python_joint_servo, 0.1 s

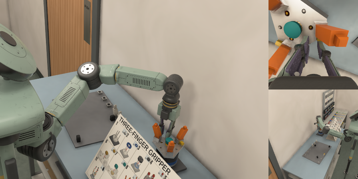R joints -34 114 86 86 66 95 -80, 753 -120 134, 0 -1 -100, -43 90 -1, 21. Torso joints 616. Base. Camera -15 -936 1014, 49 70 -52, 84 -53 9
arm.servo_j([-0.588, 1.989, 1.503, 1.500, 1.152, 1.656, -1.396])
arm.gripper.move(0.021)
torso.move(0.616)
base.move(0.000, 0.000, 0.000)

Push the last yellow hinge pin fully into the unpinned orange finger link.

arm.servo_j([-0.597, 2.006, 1.483, 1.479, 1.138, 1.683, -1.358])
base.move(0.000, 0.000, 0.001)
